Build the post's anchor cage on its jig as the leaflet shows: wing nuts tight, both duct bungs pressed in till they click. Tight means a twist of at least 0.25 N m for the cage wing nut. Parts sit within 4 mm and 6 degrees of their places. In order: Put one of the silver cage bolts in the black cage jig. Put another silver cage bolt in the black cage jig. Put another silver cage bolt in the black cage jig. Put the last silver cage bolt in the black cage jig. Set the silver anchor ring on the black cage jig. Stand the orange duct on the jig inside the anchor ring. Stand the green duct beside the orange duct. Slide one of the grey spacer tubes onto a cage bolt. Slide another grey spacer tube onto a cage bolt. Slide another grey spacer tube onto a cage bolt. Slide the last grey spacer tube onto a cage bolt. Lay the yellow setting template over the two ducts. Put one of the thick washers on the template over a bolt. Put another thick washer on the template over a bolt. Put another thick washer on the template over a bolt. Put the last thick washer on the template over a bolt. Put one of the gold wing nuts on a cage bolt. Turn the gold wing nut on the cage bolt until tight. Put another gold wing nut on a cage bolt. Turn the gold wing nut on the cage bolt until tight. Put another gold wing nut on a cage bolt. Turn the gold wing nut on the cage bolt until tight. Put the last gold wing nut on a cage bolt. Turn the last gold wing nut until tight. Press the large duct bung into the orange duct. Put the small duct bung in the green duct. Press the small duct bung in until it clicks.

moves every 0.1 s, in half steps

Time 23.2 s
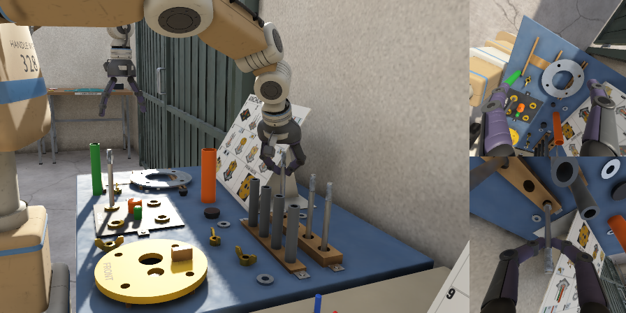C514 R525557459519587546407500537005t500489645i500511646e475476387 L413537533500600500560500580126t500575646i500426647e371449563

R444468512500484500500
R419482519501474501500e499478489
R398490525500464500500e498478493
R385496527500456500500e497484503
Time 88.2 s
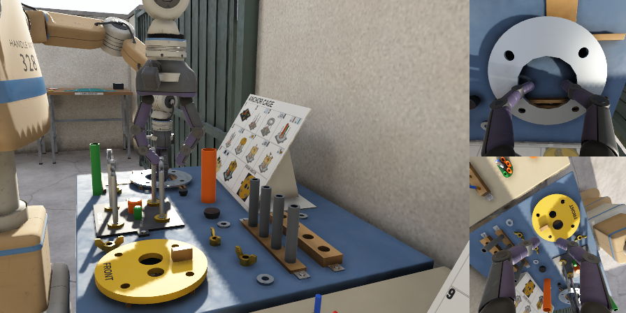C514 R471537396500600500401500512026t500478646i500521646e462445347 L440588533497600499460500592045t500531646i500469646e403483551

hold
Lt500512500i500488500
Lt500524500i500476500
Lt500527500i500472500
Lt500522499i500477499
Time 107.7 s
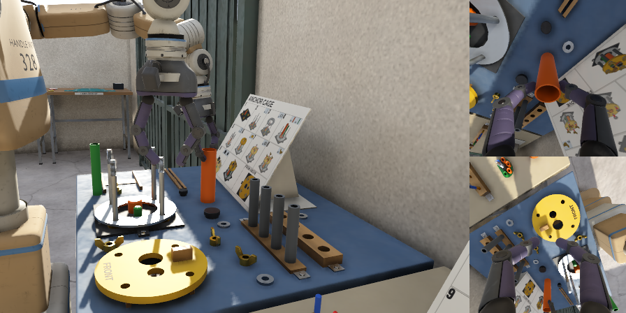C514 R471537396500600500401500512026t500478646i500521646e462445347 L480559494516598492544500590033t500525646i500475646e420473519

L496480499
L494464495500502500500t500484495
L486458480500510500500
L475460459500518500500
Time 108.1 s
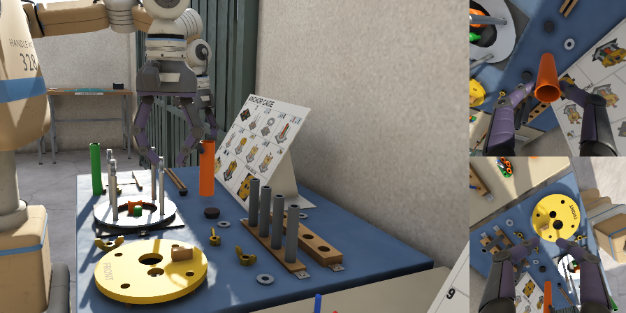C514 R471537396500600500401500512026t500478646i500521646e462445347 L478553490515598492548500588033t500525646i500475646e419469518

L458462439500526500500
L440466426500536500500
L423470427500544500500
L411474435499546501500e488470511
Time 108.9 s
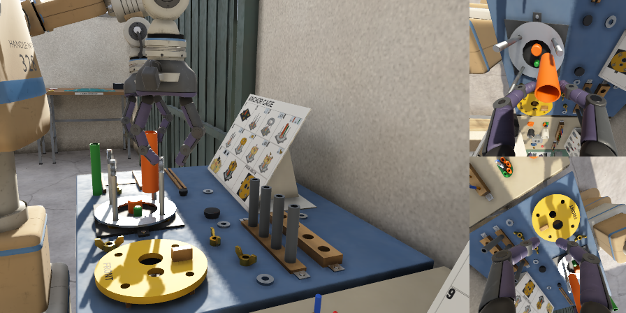C514 R471537396500600500401500512026t500478646i500521646e462445347 L444544468509598485589499546033t500525646i500475646e415458524

L435510501500522503500
L462514504500512503500
L479510503499506501500
hold
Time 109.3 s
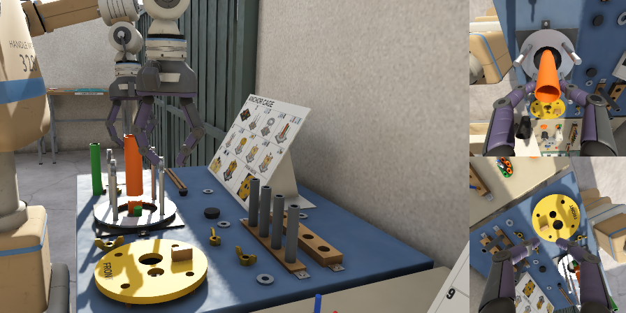C514 R471537396500600500401500512026t500478646i500521646e462445347 L437547468507598484592500539033t500525646i500475646e414459527

hold
L496498502
hold
hold
hold
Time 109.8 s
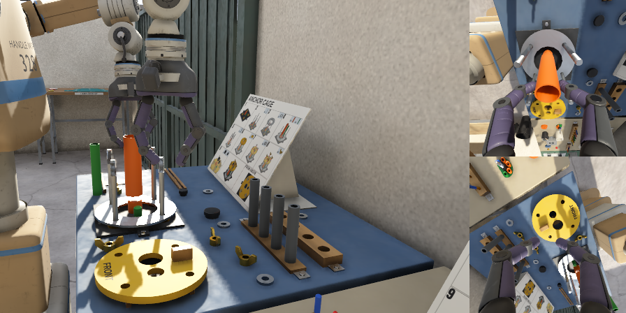C514 R471537396500600500401500512026t500478646i500521646e462445347 L437547468507598484592500539033t500525646i500475646e414460527

hold
L499498501
hold
hold
hold
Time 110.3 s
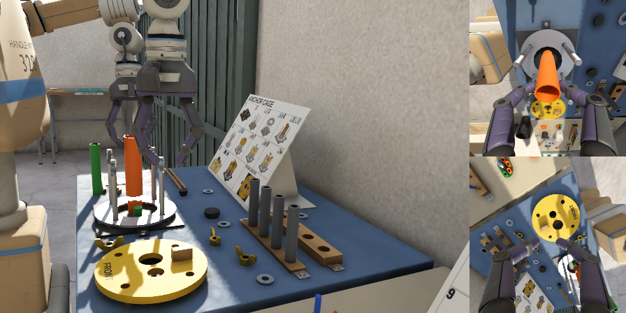C514 R471537396500600500401500512026t500478646i500521646e462445347 L437547468507598484592500539033t500525646i500475646e414460527

L499508501
L499520501
L497522500
L497522500499500499500
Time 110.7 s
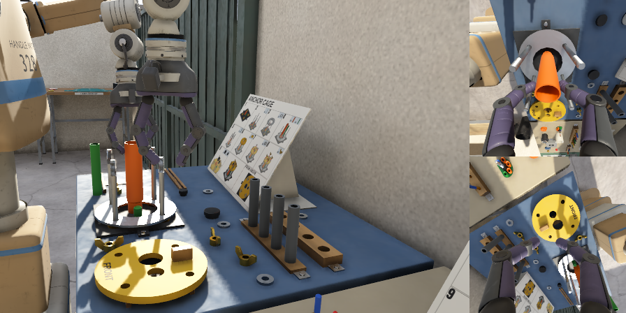C514 R471537396500600500401500512026t500478646i500521646e462445347 L437551468507598484592500539033t500525646i500475646e415462527

L497524500
L497528500
L497524500
L496520502e503510500
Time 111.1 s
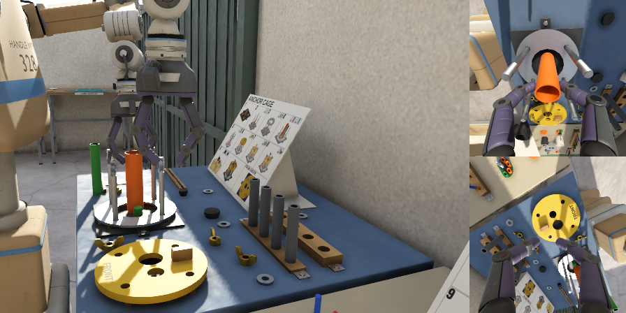C514 R471537396500600500401500512026t500478646i500521646e462445347 L437557468507598483592500539033t500525646i500475646e416467527

L496510502
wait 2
Lt500492498i500512497
L499498501t500499500i500501500
Lt500502500i500498500
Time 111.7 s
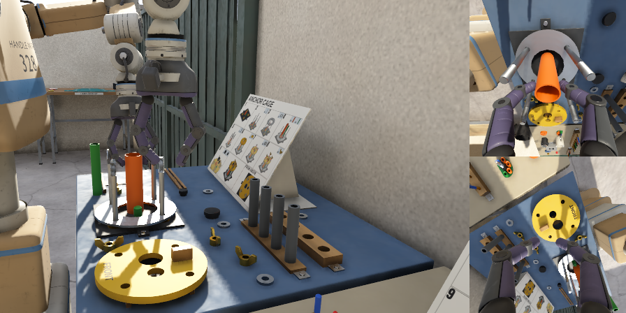C514 R471537396500600500401500512026t500478646i500521646e462445347 L437558468507598483592500539035t500526646i500474646e416467527

Lt500504500i500496500
Lt500508500i500492500
Lt500508500
Lt500505500
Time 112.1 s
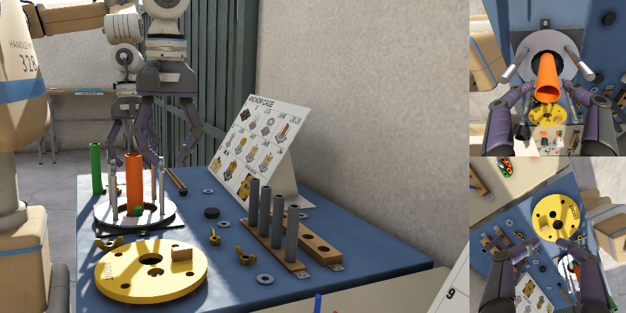C514 R471537396500600500401500512026t500478646i500521646e462445347 L437558468507598483592500539050t500534646i500467646e416467527

Li500498500
hold
hold
L497476500
L496454502
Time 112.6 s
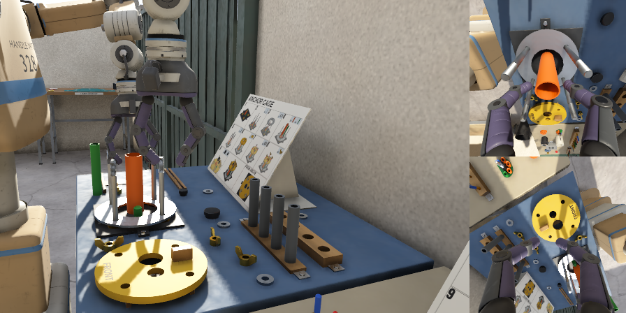C514 R471537396500600500401500512026t500478646i500521646e462445347 L437555468507598483592500539052t500535646i500466646e416466527

L493444505499502501500
L486446509497506500500
L473458524494516498500
L457476539491526498500
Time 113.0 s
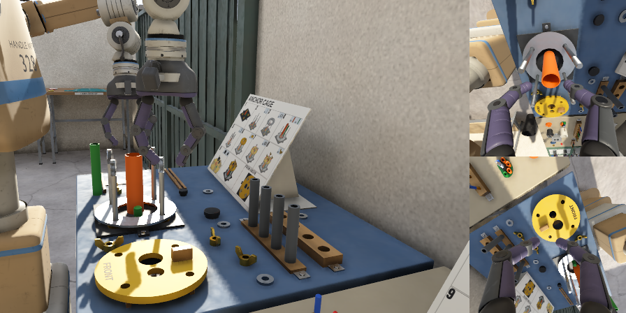C514 R471537395500600500401500512026t500478646i500521646e462445347 L434545471507598480595500531052t500535646i500466646e412459532

L439488560486542498500
L424498574480556498500
L414506582476566500500e408528613
L412510582476570503500
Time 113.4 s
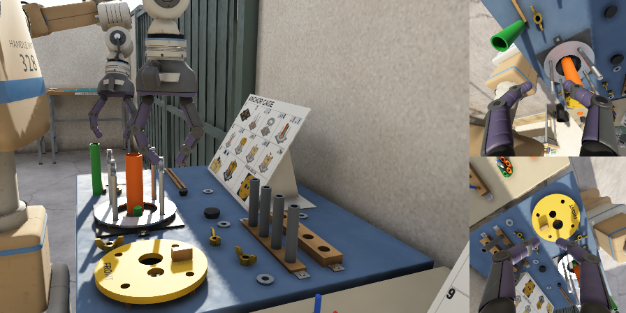C514 R471537396500600500401500512026t500478646i500521646e462445347 L417546487496593465600500490052t500535646i500466646e397463554

L418512574478562504500
L429512565482550505500
L448508550490534505500
L468504530495520503500
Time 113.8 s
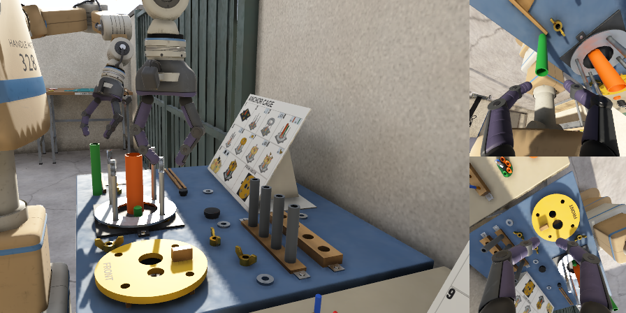C514 R471537396500600500401500512026t500478646i500521646e462445347 L404548499482589457591500459052t500535646i500466646e381468566

L481502515499510501500
hold
L497498500501502501500
hold
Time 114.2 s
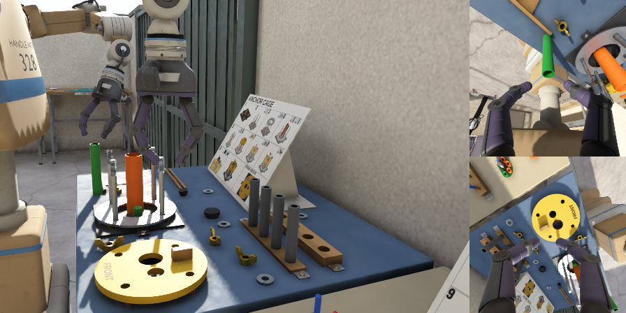C514 R471537396500600500401500512026t500478646i500521646e462445347 L403548500479588458590500456052t500535646i500466646e379468567

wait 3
L499498499
hold
hold
L499498499t500495500i500505500
hold
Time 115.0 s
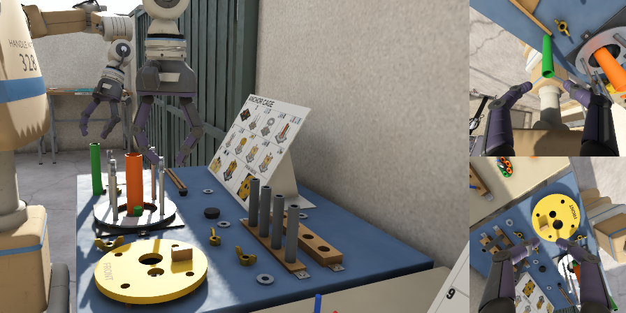C514 R471537396500600500401500512026t500478646i500521646e462445347 L403548500479588458590500456048t500532646i500468646e380468567

Lt500495500
Lt500499500i500501500
Lt500490498i500515497
Lt500498500i500503500
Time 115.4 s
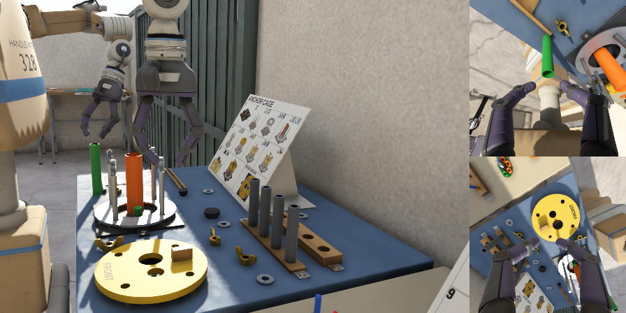C514 R471537396500600500401500512026t500478646i500521646e462445347 L403548500479588458590500456032t500525645i500476645e380468567

Lt500486497i500519495
Lt500503501i500496501
L497508497
L498524496
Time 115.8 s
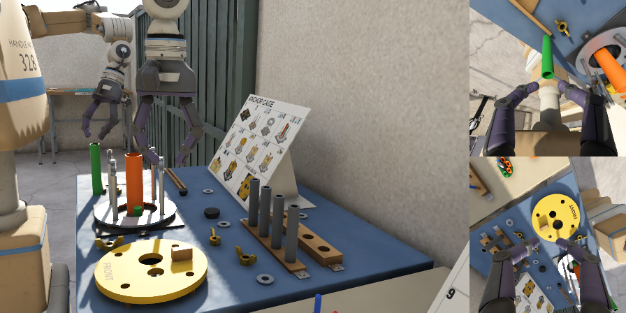C514 R471537396500600500401500512026t500478646i500521646e462445347 L403550500479588458590500456033t500526646i500476646e380469567

L498534496i500495501
L498540496
L499534499
L497524500
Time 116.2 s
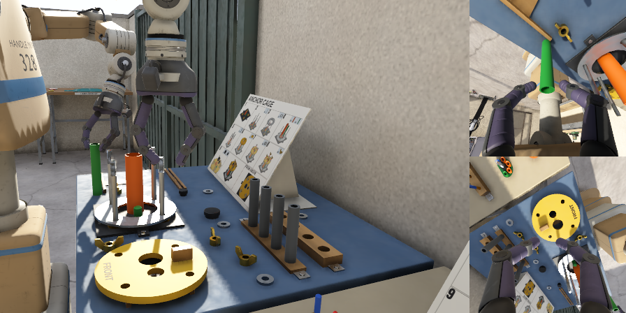C514 R471537396500600500401500512026t500478646i500521646e462445347 L403558500479588458590500456037t500527646i500473646e383474566

L497514500
L499506499
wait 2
L497498500
hold
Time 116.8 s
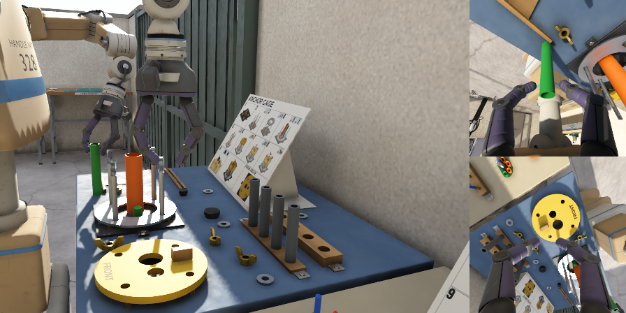C514 R471537396500600500401500512026t500478646i500521646e462445347 L403559500479588458590500456037t500527646i500473646e383475566

hold
Lt500495500i500504500
hold
Lt500495500i500504500
Lt500495500i500504500
